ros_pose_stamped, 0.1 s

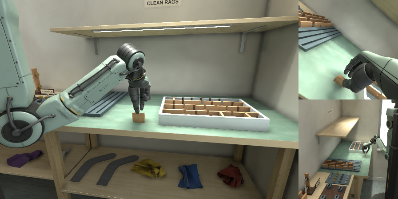R 441 153 70, 5 8 -100, 52 85 9, 15, tips 19 39 149, 31 73 150, 8 73 150, -13 48 80. Base. Camera 255 -464 295, 35 89 -28, 93 -37 -2
pose: {position: {x: 0.4414, y: 0.1526, z: 0.0696}, orientation: {x: 0.269, y: 0.962, z: 0.044, w: 0.012}}
gripper: {position: 0.0155}
thumb: {thumb_x: 0.0195, thumb_y: 0.0387, thumb_z: 0.1487}
index: {index_x: 0.0306, index_y: 0.0732, index_z: 0.1501}
middle: {middle_x: 0.0082, middle_y: 0.0734, middle_z: 0.1500}
ring: {ring_x: -0.0130, ring_y: 0.0483, ring_z: 0.0798}
base: {forward: 0.0000, left: 0.0000, turn_left: 0.000}

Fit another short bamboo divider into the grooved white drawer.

pose: {position: {x: 0.4414, y: 0.1526, z: 0.0575}, orientation: {x: 0.269, y: 0.962, z: 0.044, w: 0.012}}
gripper: {position: 0.0152}
thumb: {thumb_x: 0.0195, thumb_y: 0.0388, thumb_z: 0.1487}
index: {index_x: 0.0306, index_y: 0.0730, index_z: 0.1502}
middle: {middle_x: 0.0082, middle_y: 0.0727, middle_z: 0.1500}
ring: {ring_x: -0.0130, ring_y: 0.0484, ring_z: 0.0791}
